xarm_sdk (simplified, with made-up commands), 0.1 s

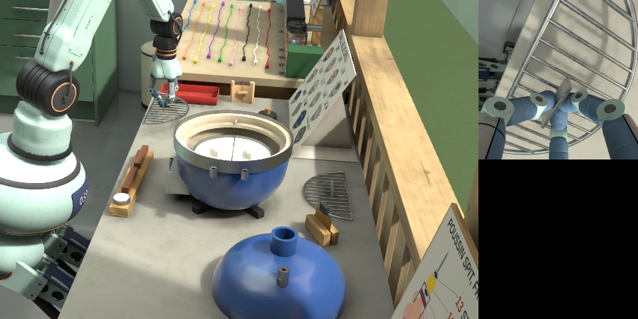R 213 349 58, 0 0 -100, 100 -1 0, 0, tips 0 -10 145, 5 4 143, -6 4 143. Base. Camera 482 -1634 901, -1 89 -46, 100 5 6
arm.set_servo_cartesian([213.1, 348.7, 58.0, 180.0, -0.1, 89.5])
arm.set_gripper_position(0)
arm.move_thumb(0.0, -10.5, 144.7)
arm.move_index(5.1, 3.9, 143.4)
arm.move_middle(-5.5, 3.9, 143.1)
base.move(0.0, 0.0, 0.0)

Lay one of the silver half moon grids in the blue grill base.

arm.set_servo_cartesian([226.8, 325.5, 101.0, 180.1, 0.0, 89.5])
arm.set_gripper_position(102)
arm.move_thumb(0.0, 10.5, 131.7)
arm.move_index(-17.9, -10.1, 123.4)
arm.move_middle(17.5, -10.1, 124.1)
base.move(0.1, 0.0, 0.0)
